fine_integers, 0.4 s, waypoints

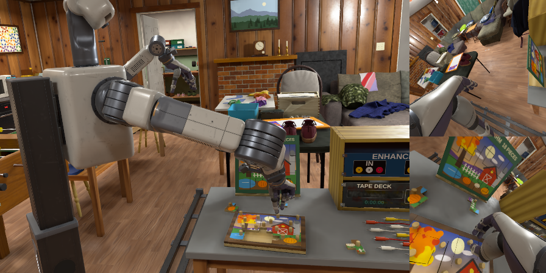R 571 -255 57, 1 -2 -100, 90 43 0, 18, tips 15 31 124, 24 63 125, 6 63 125, -10 40 64, -22 39 59. L 551 295 446, 0 0 -100, -100 0 0, 96, tips 15 12 123, 21 -106 124, 4 -106 125, -13 -107 122, -28 -104 102. Base. Camera -242 -1014 611, 55 80 -25, 82 -57 -6
57123,-25544,5746,16681,26391,-110,1760,1478,3051,12419,2391,6329,12537,626,6292,12522,-987,4042,6391,-2156,3915,5922,55099,29517,44641,-22219,22209,11,9600,1508,1202,12308,2107,-10567,12423,401,-10620,12530,-1251,-10691,12154,-2811,-10437,10222,0,0,0

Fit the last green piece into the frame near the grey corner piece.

69445,-15036,5847,18039,25668,-35,1791,1479,2999,12438,2399,6267,12549,622,6229,12531,-987,4039,6593,-2110,3923,5910,55064,29556,44636,-22223,22215,-5,9600,1508,1203,12308,2107,-10567,12423,401,-10620,12530,-1251,-10691,12154,-2811,-10437,10222,5,6,-1
